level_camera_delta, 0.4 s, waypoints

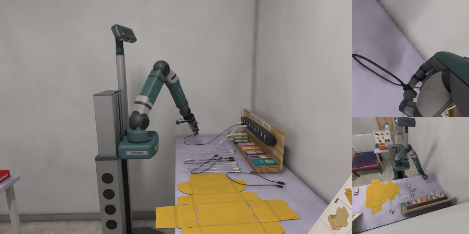R 142 489 1704, 32 94 -9, 31 -2 95, 0, tips 18 35 106, 19 56 108, 6 45 63. Base. Camera 580, -1 20 98, 100 3 0

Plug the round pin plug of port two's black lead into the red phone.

R516559637495469484501t501512494i502489494m500500500 B500500500
